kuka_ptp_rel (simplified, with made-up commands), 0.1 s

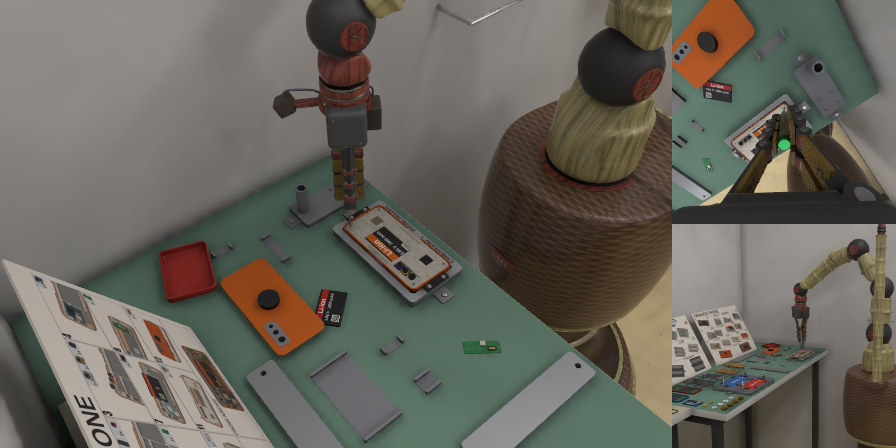R joints 7 -2 28 101 0 54 -159, 509 -59 942, -1 1 -100, -48 -88 0, 10. Torso joints 94. Base. Camera 843 512 1567, -33 -61 -72, -86 51 -4

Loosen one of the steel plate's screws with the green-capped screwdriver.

GRIP(0.0)
